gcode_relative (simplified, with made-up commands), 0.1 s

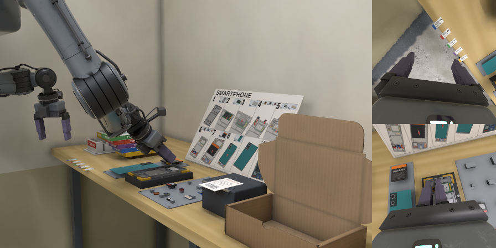R 519 -112 884, 72 -4 -69, -5 -100 0, 12. L 273 244 928, 12 3 -99, 59 -81 5, 94. Base. Camera -178 -1126 1180, 60 79 -15, 80 -60 0

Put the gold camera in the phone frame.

T1 G91 G1 X0.5 Y3.7 Z-2.4 A0.0 B0.0 C0.1 S10.8
